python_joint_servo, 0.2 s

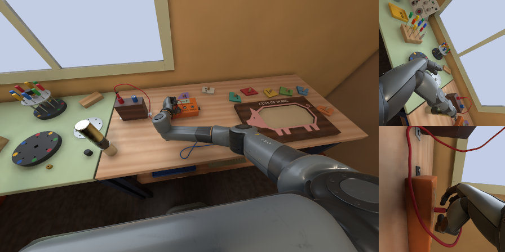R joints 51 14 -77 66 -23 -80 50, 678 -28 70, 50 -71 -49, 87 42 27, 13, tips 17 26 108, 26 66 109, 6 44 75, -13 40 66. L joints -39 31 71 118 -80 69 -115, 322 515 358, 77 -61 -18, -50 -76 41, 96, tips 17 13 122, 29 -106 123, 6 -107 125, -18 -107 121. Torso joints 757. Base. Head -9 53. Camera 123 -11 601, 59 -9 -80, -16 -99 0
right.servo_j([0.895, 0.248, -1.352, 1.150, -0.399, -1.388, 0.866])
right.gripper.move(0.013)
right.move_thumb(0.017, 0.026, 0.108)
right.move_index(0.026, 0.066, 0.109)
right.move_middle(0.006, 0.044, 0.075)
right.move_ring(-0.013, 0.040, 0.066)
left.servo_j([-0.674, 0.543, 1.237, 2.057, -1.391, 1.201, -2.012])
left.gripper.move(0.096)
left.move_thumb(0.017, 0.013, 0.122)
left.move_index(0.029, -0.106, 0.123)
left.move_middle(0.006, -0.107, 0.125)
left.move_ring(-0.018, -0.107, 0.121)
torso.move(0.757)
base.move(0.000, 0.000, 0.000)
head.move(-0.157, 0.932)

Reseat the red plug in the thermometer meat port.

right.servo_j([0.894, 0.250, -1.352, 1.153, -0.400, -1.388, 0.866])
right.gripper.move(0.006)
right.move_thumb(0.017, 0.031, 0.108)
right.move_index(0.026, 0.061, 0.109)
